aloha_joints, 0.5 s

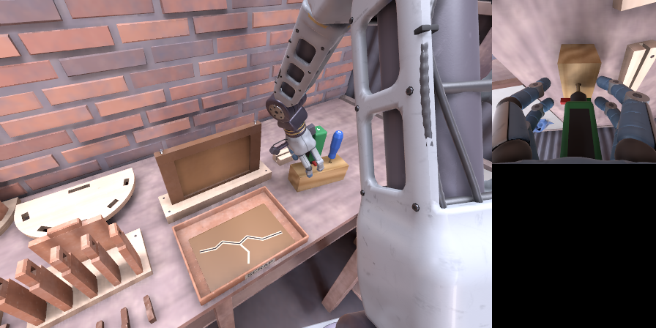R joints 3 31 115 -44 37 25, 785 -134 108, 6 -42 -91, 99 14 0, 69, tips 18 -43 146, 18 42 147, -18 42 147, -18 -42 146. Torso joints 422. Base. Head -12 41. Camera 289 173 581, 74 -16 -66, -21 -98 0
[0.059, 0.537, 2.014, -0.765, 0.643, 0.436, 0.55, 0.018, -0.043, 0.146, 0.018, 0.042, 0.147, -0.018, 0.042, 0.147, -0.018, -0.042, 0.146, 0.422, 0.000, 0.000, 0.000, -0.208, 0.720]

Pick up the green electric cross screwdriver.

[0.156, 0.410, 2.010, -0.509, 0.578, -0.297, 0.49, 0.018, -0.038, 0.146, 0.018, 0.037, 0.147, -0.018, 0.036, 0.147, -0.018, -0.037, 0.146, 0.422, 0.000, 0.000, 0.000, -0.206, 0.719]
